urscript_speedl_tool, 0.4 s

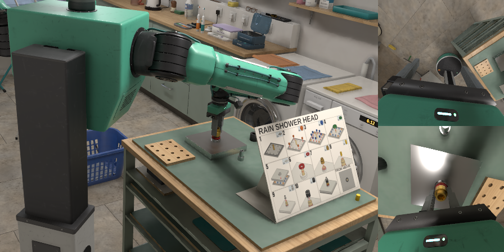R 166 756 1660, 0 100 0, -55 0 -83, 31. L -407 431 1857, 0 100 0, 96 0 -27, 110. Base. Camera 837, 3 41 91, 100 -7 0

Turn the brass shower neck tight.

speedl(in_tool([0.000, 0.000, 0.000, 0.00, 0.01, 0.30]), a=5) # right
rq_move(201) # right
speedl(in_tool([0.000, 0.000, 0.000, 0.00, 0.00, 0.00]), a=5) # left
rq_move(0) # left
set_base([0.000, 0.000, 0.000])
